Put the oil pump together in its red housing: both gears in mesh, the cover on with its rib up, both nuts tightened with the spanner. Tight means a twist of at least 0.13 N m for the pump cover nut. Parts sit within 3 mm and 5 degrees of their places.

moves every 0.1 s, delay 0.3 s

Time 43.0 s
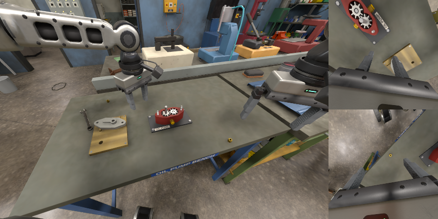C543 R573558297500600500405500531110e625528254 L476568328500600500443500418054e413504297 E507543

L465501495500481501500
L465501495499481500506
L466501495500481500500
L469506495500483500503e480506480
L474513496500486500500
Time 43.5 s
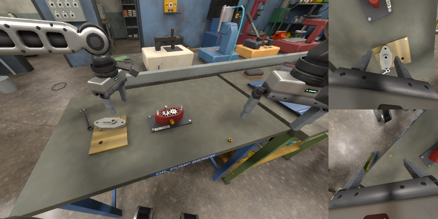C543 R573558297500600500405500531110e625528254 L455569325500600500479500402071e396507285 E507543

L482518498500490500500
L491521499499495501500
L497517500500498501500
L500510500
L500505500500500500500
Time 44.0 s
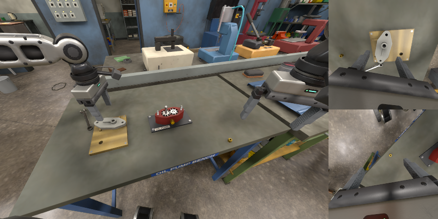C543 R573558297500600500405500531110e625528254 L444575323500600500501500400074e389511278 E507543

L500502500
hold
hold
L500510500500500500495
L500519500500500500492
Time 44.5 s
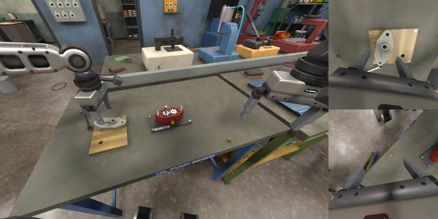C543 R573558297500600500405500531110e625528254 L443579323500600500502500400074e388513278 E507543

L500524500
L501522500
L500518500
L500514500
L500508500
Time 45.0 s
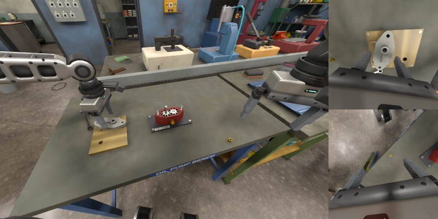C543 R573558297500600500405500531110e625528254 L444587323500600499502499400066e389515279 E507543

hold
hold
hold
L500500500500500499460
L500500500500500500460
L500500500500500500490
